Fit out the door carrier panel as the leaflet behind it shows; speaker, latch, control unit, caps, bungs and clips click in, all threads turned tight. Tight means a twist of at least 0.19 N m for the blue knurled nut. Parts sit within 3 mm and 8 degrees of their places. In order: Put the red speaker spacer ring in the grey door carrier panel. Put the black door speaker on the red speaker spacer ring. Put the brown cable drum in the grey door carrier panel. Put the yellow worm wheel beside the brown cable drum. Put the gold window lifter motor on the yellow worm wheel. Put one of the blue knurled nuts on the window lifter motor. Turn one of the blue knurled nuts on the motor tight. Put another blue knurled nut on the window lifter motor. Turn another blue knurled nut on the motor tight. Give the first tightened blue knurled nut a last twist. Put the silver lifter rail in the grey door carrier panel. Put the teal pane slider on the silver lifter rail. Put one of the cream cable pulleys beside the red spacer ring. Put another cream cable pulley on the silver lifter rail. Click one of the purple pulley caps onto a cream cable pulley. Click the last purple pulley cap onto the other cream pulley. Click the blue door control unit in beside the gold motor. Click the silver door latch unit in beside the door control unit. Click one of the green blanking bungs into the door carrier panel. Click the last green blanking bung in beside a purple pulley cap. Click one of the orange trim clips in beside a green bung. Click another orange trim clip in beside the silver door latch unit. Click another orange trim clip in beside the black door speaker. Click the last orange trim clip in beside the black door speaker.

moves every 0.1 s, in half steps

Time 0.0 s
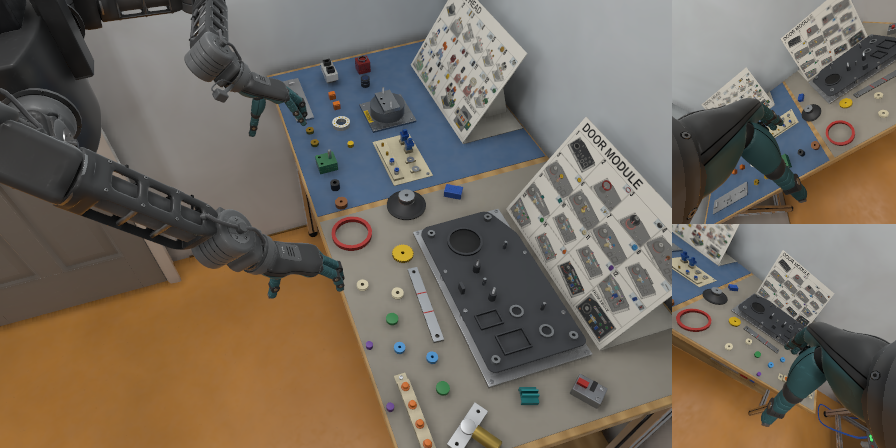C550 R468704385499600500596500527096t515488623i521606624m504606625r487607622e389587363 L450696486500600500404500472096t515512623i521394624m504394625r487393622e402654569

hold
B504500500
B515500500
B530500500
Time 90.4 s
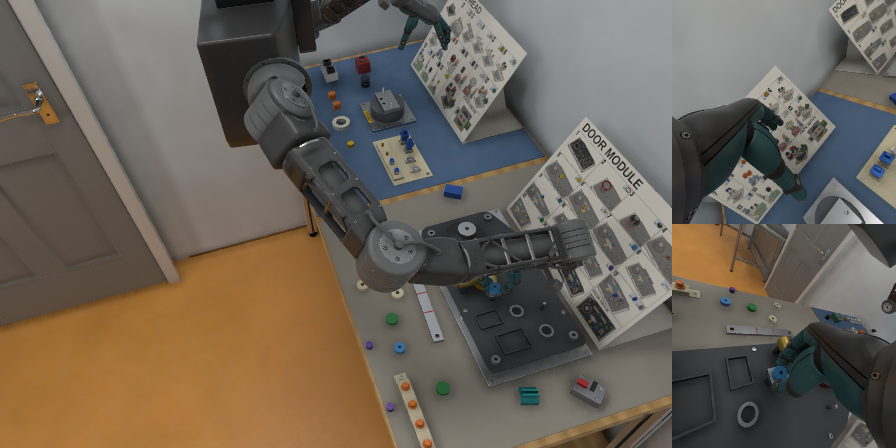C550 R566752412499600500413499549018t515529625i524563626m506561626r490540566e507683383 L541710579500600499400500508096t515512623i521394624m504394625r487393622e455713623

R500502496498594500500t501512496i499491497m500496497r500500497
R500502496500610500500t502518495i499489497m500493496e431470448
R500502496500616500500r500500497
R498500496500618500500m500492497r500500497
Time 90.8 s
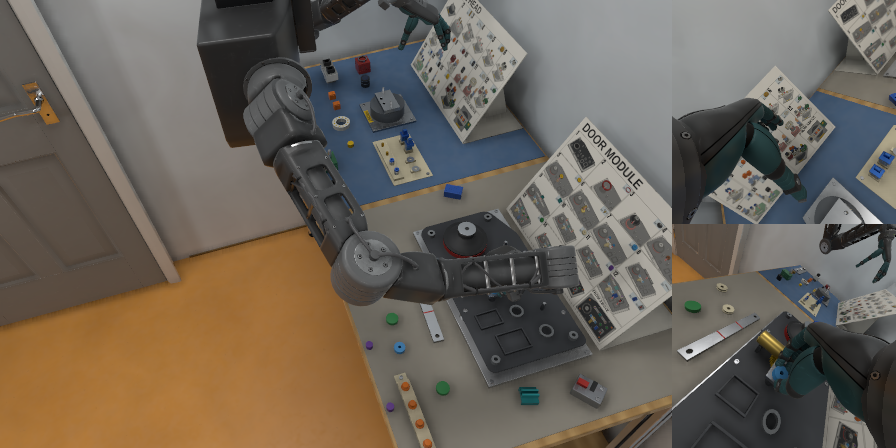C550 R566752412498600500466499594016t514531624i524561626m506561625r490540563e495678374 L541710579500600499400500508096t515512623i521394624m504394625r487393622e455713623

R498500498500618498500t504516495i498490497
R496500498502612498500r500500497
R496500498502602498500
R496502498500592498500r500501497
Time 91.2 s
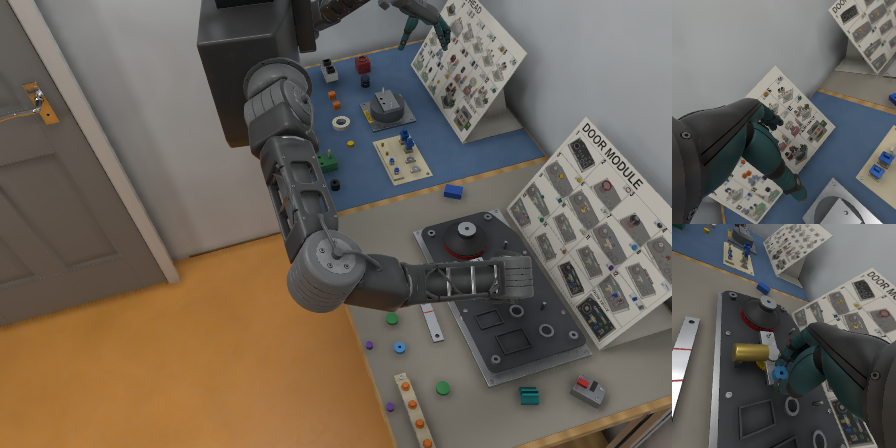C550 R565752411499600501541499591016t514531624i524561626m507561625r490540560e481665366 L541710579500600499400500508096t515512623i521394624m504394625r487393622e455713623

R496502500500576498500
R496500500502558500500
R496500500502548500500t504516495r500501498
R496502500500544500500
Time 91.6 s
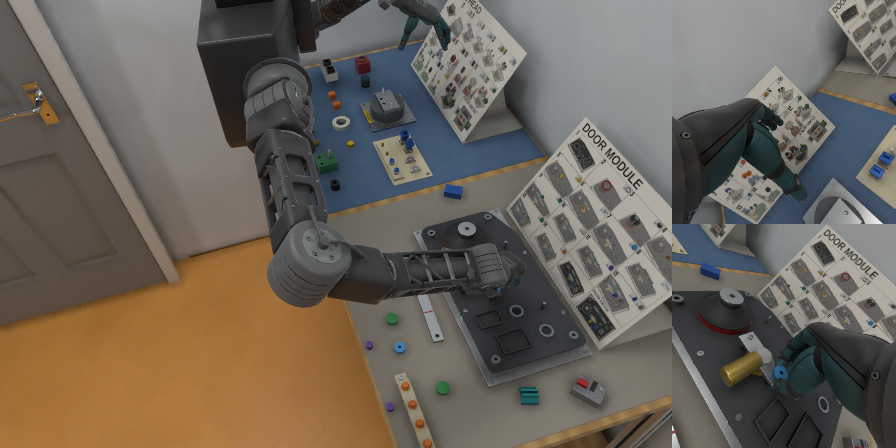C550 R565752411499600501577500564016t515531624i524562626m507561625r490541557e477658364 L541710579500600499400500508096t515512623i521394624m504394625r487393622e455713623

R496502502500544500500
R496500502502544500500i498489496m499492497r500501499
R496500504502544500500
R496502504500544500500
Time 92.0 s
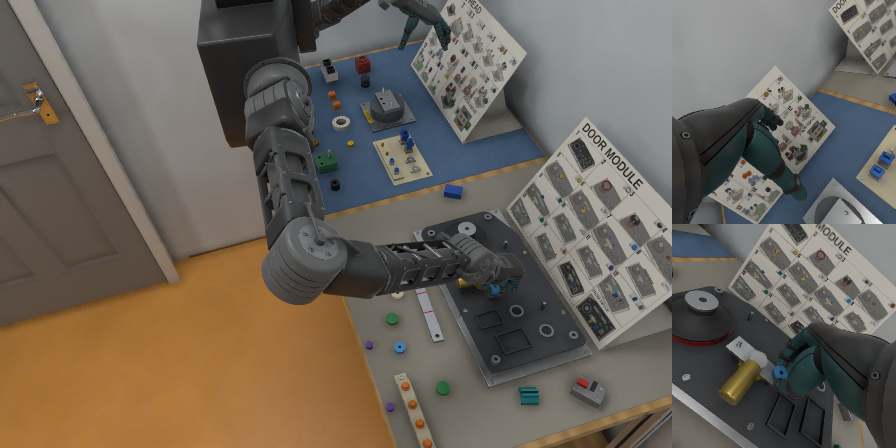C550 R565752411500600501592500538016t515531624i525562626m506561625r490543556e476656364 L541710579500600499400500508096t515512623i521394624m504394625r487393622e455713623

R496502504500544500500
R496500504500544498500
R496502504502554500500
R498502504502576500500
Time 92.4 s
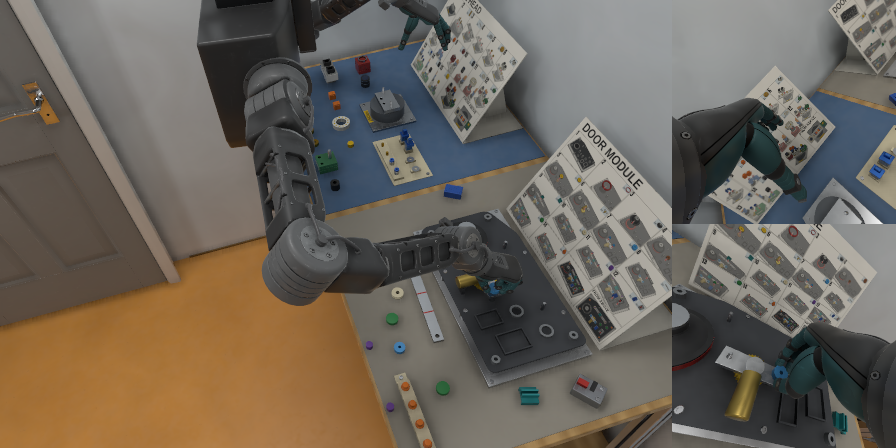C550 R565752411501600501599499512015t515531624i525562626m506561625r490543556e476657364 L541710579500600499400500508096t515512623i521394624m504394625r487393622e455713623

R498500506500596500500
R498500506500608498500
R500500506500612498500e552584527
R502500506500616498500
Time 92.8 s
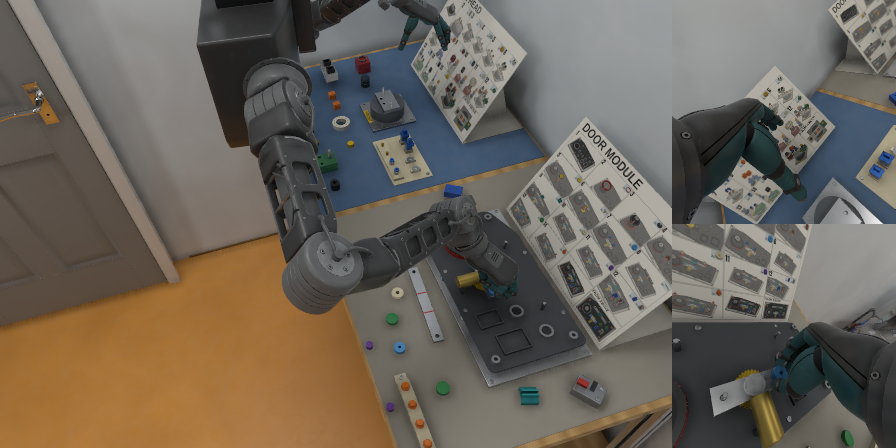C550 R565752411501600501580500440015t515531624i525561626m506560625r490543555e483670367 L541710579500600499400500508096t515512623i521394624m504394625r487393622e455713623

R502500506500616500500
R502500506500618500500
R504500504500612500500t503512497i498493498m500496498
R504500504500594500500t501504499i499498499m500499499
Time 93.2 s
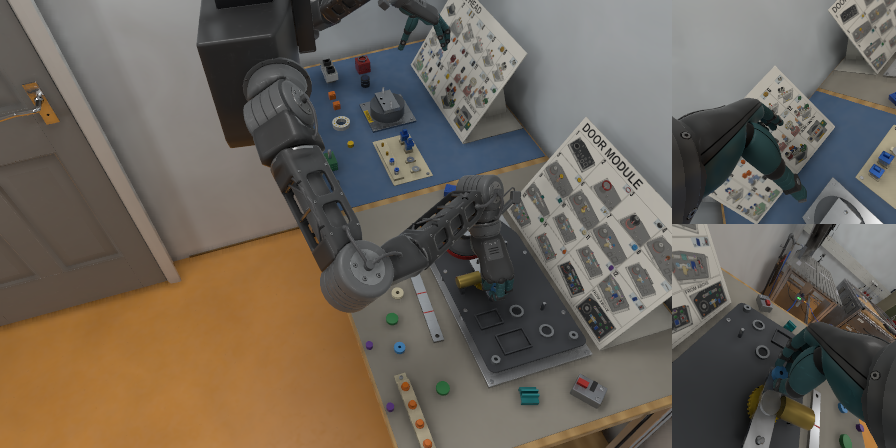C550 R565752412501600500512500401016t515530624i524561625m506560625r490543555e495687377 L541710579500600499400500508096t515512623i521394624m504394625r487393622e455713623

R504500504498570500500t500499500i500501500m500501500e538534540
R502500502498540500500t500497500i501503500m500503500
R502500502t501495500i500506500m500506500r500500501
Rt501494500i500507500m500507500r500498505
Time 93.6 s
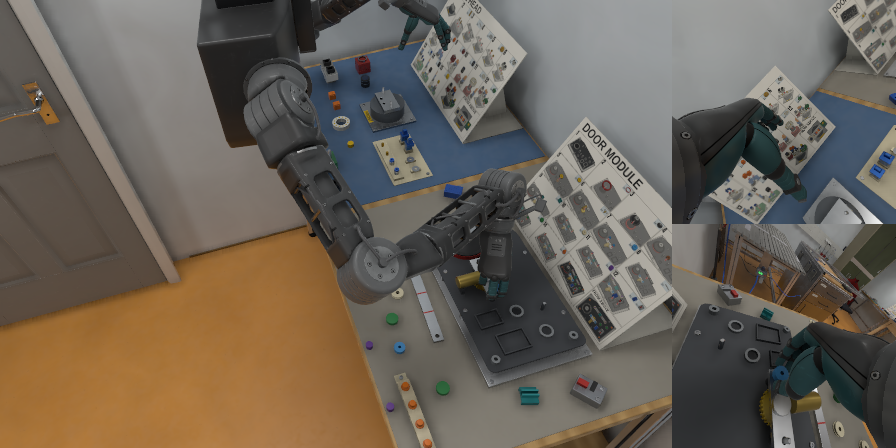C550 R565752412500600499480499402022t514527624i525564626m506564625r490543556e500692382 L541710579500600499400500508096t515512623i521394624m504394625r487393622e455713623

Rt501497500i499505500r500499505
Rm500502500r500499505
Rt500501500r500499506
Ri500499500
